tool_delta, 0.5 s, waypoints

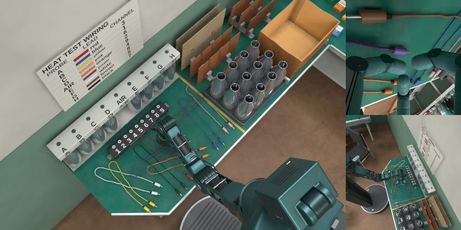R 41 1464 509, 47 84 28, 72 -55 43, 14, tips 0 -4 137, 18 11 136, -18 11 136. Base. Camera 1505, 1 92 39, 100 -1 0

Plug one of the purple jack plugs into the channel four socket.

R500500500501500500515t500532471i500500500m500500500 B500500500
